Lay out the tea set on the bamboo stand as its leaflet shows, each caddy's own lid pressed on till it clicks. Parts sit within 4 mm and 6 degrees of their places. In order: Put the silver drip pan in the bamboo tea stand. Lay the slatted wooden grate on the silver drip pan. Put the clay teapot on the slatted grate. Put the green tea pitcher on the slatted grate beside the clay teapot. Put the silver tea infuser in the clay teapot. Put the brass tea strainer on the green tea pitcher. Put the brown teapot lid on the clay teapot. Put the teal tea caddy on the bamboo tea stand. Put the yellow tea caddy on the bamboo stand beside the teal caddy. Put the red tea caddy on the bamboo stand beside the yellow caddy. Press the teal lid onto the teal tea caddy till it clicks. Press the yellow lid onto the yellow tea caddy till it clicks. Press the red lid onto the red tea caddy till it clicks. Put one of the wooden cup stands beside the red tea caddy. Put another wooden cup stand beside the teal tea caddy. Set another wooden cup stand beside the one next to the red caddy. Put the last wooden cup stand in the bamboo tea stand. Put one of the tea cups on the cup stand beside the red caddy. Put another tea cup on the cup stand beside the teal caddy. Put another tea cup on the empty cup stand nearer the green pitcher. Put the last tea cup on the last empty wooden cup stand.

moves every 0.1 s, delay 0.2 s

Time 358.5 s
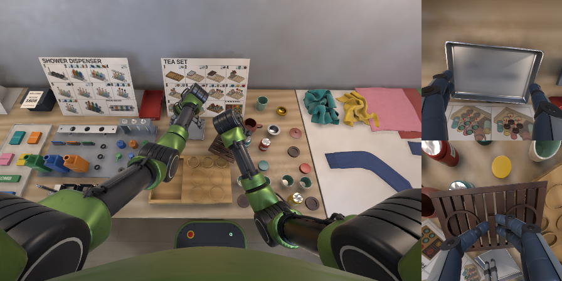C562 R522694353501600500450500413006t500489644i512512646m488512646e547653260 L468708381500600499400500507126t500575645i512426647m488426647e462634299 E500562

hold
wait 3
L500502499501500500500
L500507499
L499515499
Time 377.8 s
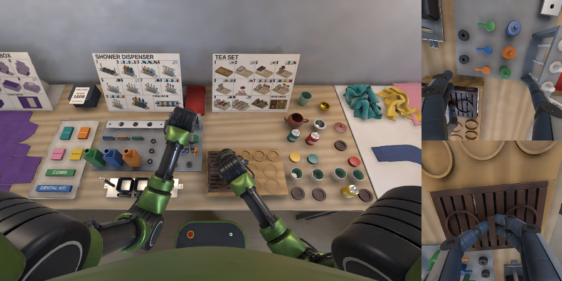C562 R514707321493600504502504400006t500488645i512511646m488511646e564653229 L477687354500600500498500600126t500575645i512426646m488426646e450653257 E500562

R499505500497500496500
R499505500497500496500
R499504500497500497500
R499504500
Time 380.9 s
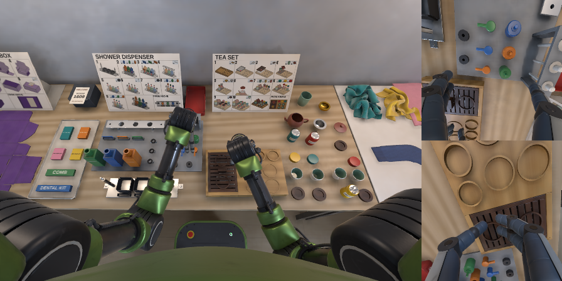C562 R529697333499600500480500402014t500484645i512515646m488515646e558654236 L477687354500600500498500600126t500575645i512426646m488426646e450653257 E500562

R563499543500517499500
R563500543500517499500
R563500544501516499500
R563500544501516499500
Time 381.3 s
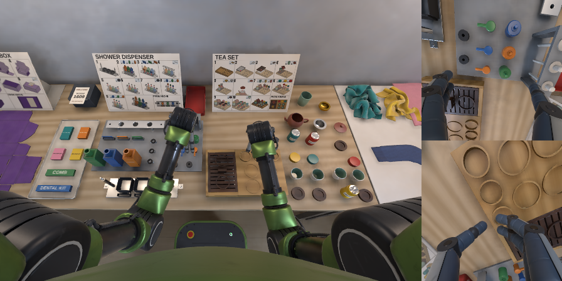C562 R549696347499600500462499407015t500483645i512515646m488516646e555655246 L477687354500600500498500600126t500575645i512426646m488426646e450653257 E500562

R563500544501516499500
R563499543500517499500
R562499543500517499500
R562499543500517499500
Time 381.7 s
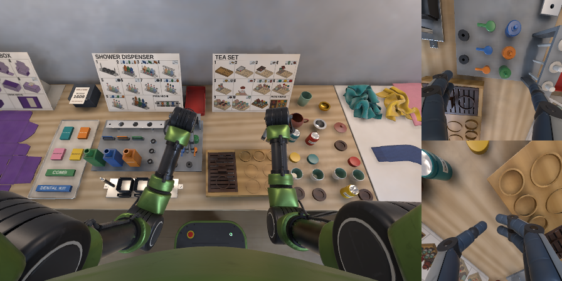C562 R569696361499600500446499416016t500483645i512515646m488516646e556653261 L477687353500600500498500600126t500575645i512426646m488426646e450653257 E500562

R562499543500516499500
R562500543501516499500
R562500543501517499500
R555501538501516499500
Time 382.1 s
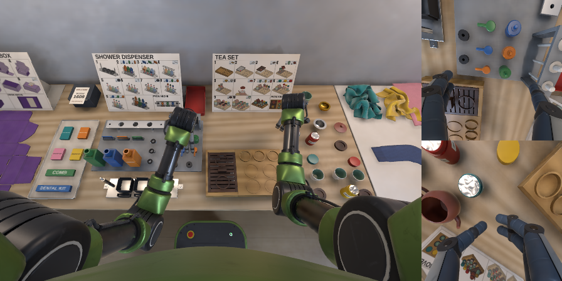C562 R588697375499600499432499427016t500483645i512515646m488516646e561648278 L477687353500600500498500600126t500575645i512426646m488426646e450653257 E500562

R544502531501513499500
R529502520501508499500
R515501510
R506499503500502499500
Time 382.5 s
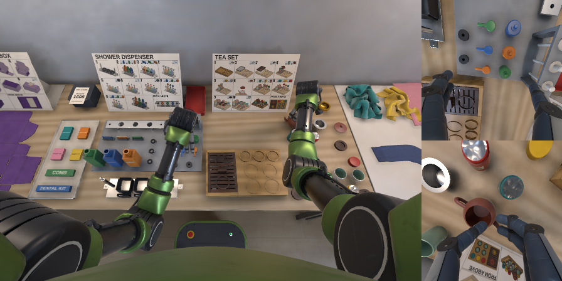C562 R607697388499600500420499440016t500483645i512515646m488516646e569638294 L477687353500600500498500600126t500575645i512426646m488426646e449653256 E500562

hold
hold
hold
hold
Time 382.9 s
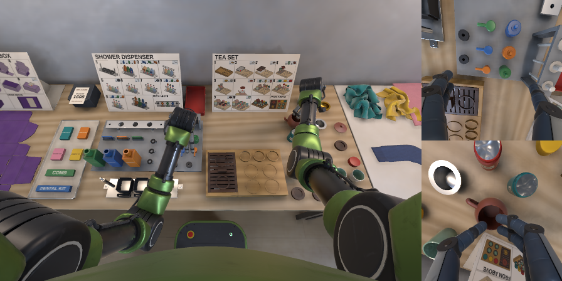C562 R611698391499600500418499443016t500483645i512515646m488516646e571635298 L477687353500600500498500600126t500575645i512426646m488426646e449653257 E500562

hold
hold
hold
R498498499
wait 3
Rt500495500i500505500m500504500
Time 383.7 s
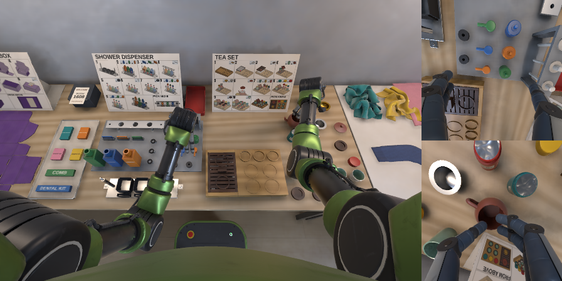C562 R611698391500600500418500443016t500483645i512515646m488516646e571635298 L477687353500600500498500600126t500575645i512426646m488426646e449653257 E500562

Rt500487500i500513500m500513500
Rt500479500i500521500m500521500
Rt500475500i500526500m500526500
Rt500473500i500528500m500527500
Rt500476500i500525500m500524500
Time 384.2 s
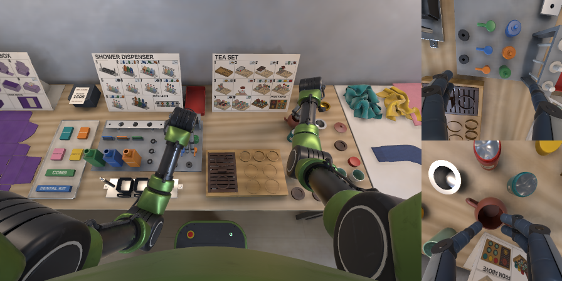C562 R610698391500600500418500443038t500471646i512526647m488527647e571635298 L477687353500600500498500600126t500575645i512426646m488426646e449653257 E500562

hold
hold
hold
hold
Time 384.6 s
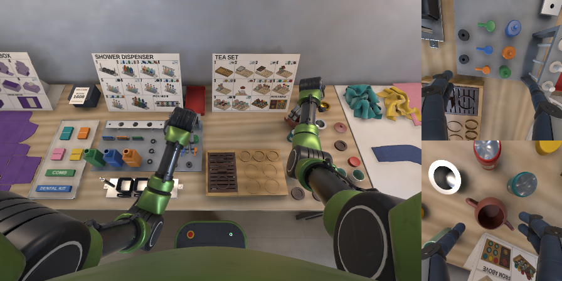C562 R610698391500600500418500443097t500442646i512557647m488556647e571635298 L477687353500600500498500600126t500575645i512426646m488426646e449653257 E500562

R500500499
R500503499
R499508499
R499515499501501500500
R499521499
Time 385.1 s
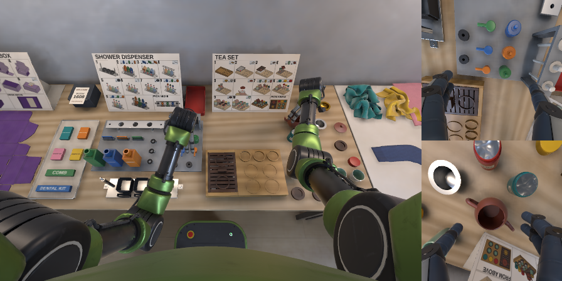C562 R611698391500600500418499443102t500440646i512559647m488558647e571635298 L477687353500600500498500600126t500575645i512426646m488426646e449653257 E500562

R499524499
R500524499
R499523499
R499521499
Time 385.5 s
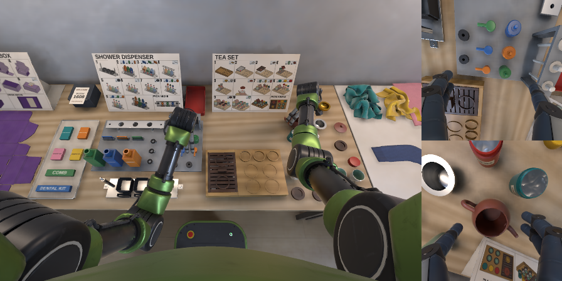C562 R611705391500600500417500444102t500440646i512559647m488558647e572634299 L477687353500600500498500600126t500575645i512426646m488426646e449653257 E500562

R499517499
R499512499
R499507498
hold
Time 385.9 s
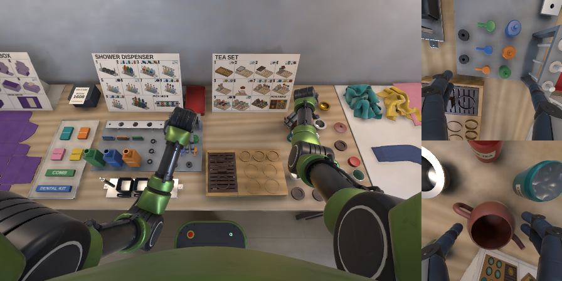C562 R611711391500600500417500444102t500440646i512559647m488558647e572633301 L477687353500600500498500600126t500575645i512426646m488426646e449653257 E500562

hold
hold
hold
hold
hold
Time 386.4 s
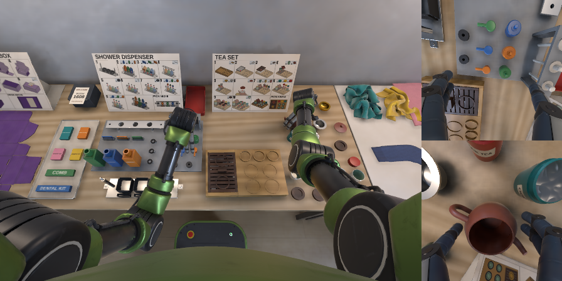C562 R610713391500600500417500444102t500440646i512559647m488558647e572632301 L477687353500600500498500600126t500575645i512426646m488426646e449653256 E500562

Rt500504500i500495500m500496500
hold
Rt500504500m500496500
Rt500504500i500495500m500496500
Rt500504500i500495500m500495500
Rt500504500i500495500
Rt500504500i500495500m500495500
Rt500505500i500495500m500495500
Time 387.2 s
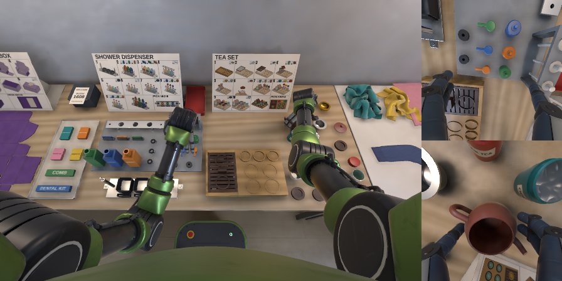C562 R610713391500600500417500444087t500447646i512551647m488551647e572632301 L477687353500600500498500600126t500575645i512426646m488426646e449653257 E500562

Rt500505500i500495500m500495500
Rt500505500i500495500m500495500
Rt500505500i500495500m500495500
Rt500499500i500495500m500495500
Ri500499500m500495500
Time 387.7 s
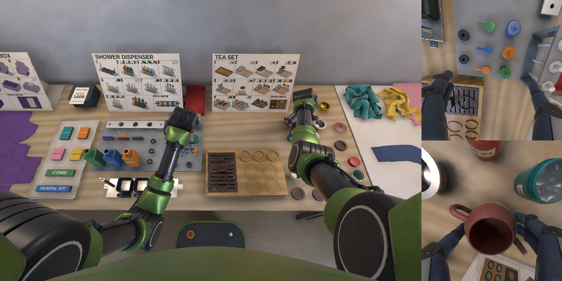C562 R611713391500600500417500444076t500452646i512545647m488546647e572632301 L477687353500600500498500600126t500575645i512426646m488426646e449653257 E500562

Rt500509500i500494500m500494500
Rt500521498i500488499m500489499
Rt500529495i500481497m500483497
R500496499t500526495m500482497 L498496500
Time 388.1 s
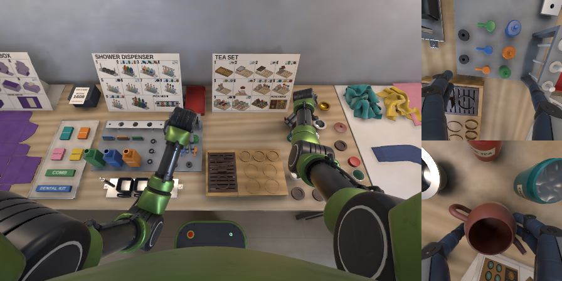C562 R610713391500600500417500444073t500453646i512543647m488542647e572632301 L477687353500600500498500600126t500575645i512426646m488426646e449653257 E500562

R499490499t500526495i500478497m500479497 L496491502501499500500
R498478498t500525496 L488486509501497500500
R496462497 L476483518501494500500
R489449493 L465484528500493500500
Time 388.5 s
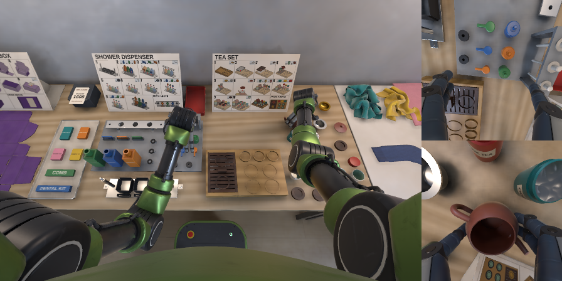C562 R611712391500600500417500444070t500456645i512543647m488543647e572632301 L476686354500600500497500600126t500575645i512426646m488426646e449653257 E500562

R478442487500499499500 L459488534500492500500
R465447479 L460492532500493500500
R453457472 L468496525500494500500
R445469467499499500500 L478497516
